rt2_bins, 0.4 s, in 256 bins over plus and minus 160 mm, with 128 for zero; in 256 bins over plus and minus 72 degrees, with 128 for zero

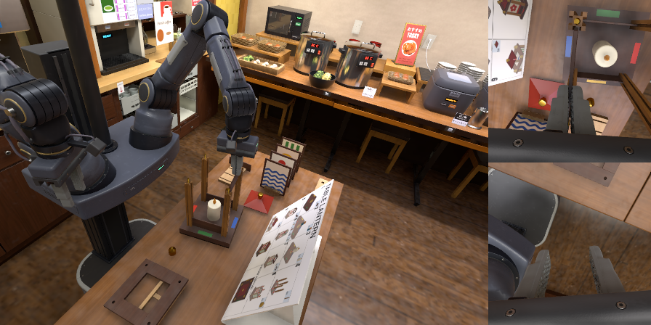R 241 -282 312, 0 0 -100, 45 -89 -1, 42. L 482 61 259, 6 2 -100, -98 -19 -7, 3. Base. Camera 733 -510 772, -30 74 -61, 89 45 11

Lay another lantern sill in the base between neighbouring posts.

0 128 128 128 128 128 128 157 128 129 87 128 128 128 255 128 128 128
